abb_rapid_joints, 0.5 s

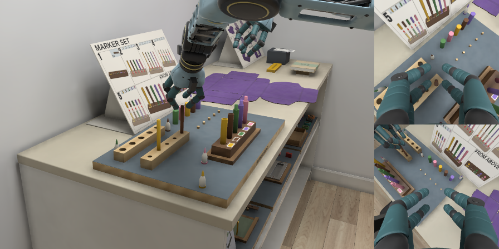R joints 55 70 -47 111 88 -71 80, 518 -253 248, 38 39 -84, 71 -71 0, 27, tips 19 -22 131, 19 22 131, -19 22 131, -19 -22 131. L joints 101 29 -121 89 -89 33 -73, 588 46 144, 38 -38 -84, -71 -71 0, 19, tips 19 18 131, 19 -18 131, -19 -18 131, -19 18 131. Torso joints 730. Base. Camera 151 905 456, 41 -84 -37, -89 -45 3
T_ROB_R: MoveAbsJ [54.7,70.2,-46.5,111.0,88.3,-70.6,80.2], vmax, fine, tool0;
T_ROB_R: g_MoveTo 27.2;
T_ROB_R: Set_thumb [18.6,-21.6,130.9];
T_ROB_R: Set_index [18.6,21.8,131.2];
T_ROB_R: Set_middle [-18.6,21.8,131.2];
T_ROB_R: Set_ring [-18.6,-22.1,131.3];
T_ROB_L: MoveAbsJ [101.2,28.5,-120.7,89.1,-89.1,33.1,-72.5], vmax, fine, tool0;
T_ROB_L: g_MoveTo 19.2;
T_ROB_L: Set_thumb [18.6,17.6,131.3];
T_ROB_L: Set_index [18.6,-17.8,131.0];
T_ROB_L: Set_middle [-18.6,-18.2,131.2];
T_ROB_L: Set_ring [-18.6,18.1,131.1];
Set_torso [729.7];
Set_base [0.0,0.0,0.0];

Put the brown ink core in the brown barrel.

T_ROB_R: MoveAbsJ [54.7,70.2,-46.5,111.1,88.2,-70.6,80.2], vmax, fine, tool0;
T_ROB_R: Set_index [18.6,21.6,131.4];
T_ROB_R: Set_middle [-18.6,21.6,131.4];
T_ROB_R: Set_ring [-18.6,-22.4,131.4];
T_ROB_L: MoveAbsJ [101.0,28.4,-120.8,89.0,-89.4,32.9,-72.4], vmax, fine, tool0;
T_ROB_L: g_MoveTo 7.8;
T_ROB_L: Set_thumb [18.6,10.8,131.3];
T_ROB_L: Set_index [18.6,-12.8,131.0];
T_ROB_L: Set_middle [-18.6,-13.2,131.2];
T_ROB_L: Set_ring [-18.6,13.1,131.1];
Set_base [0.0,0.2,0.0];
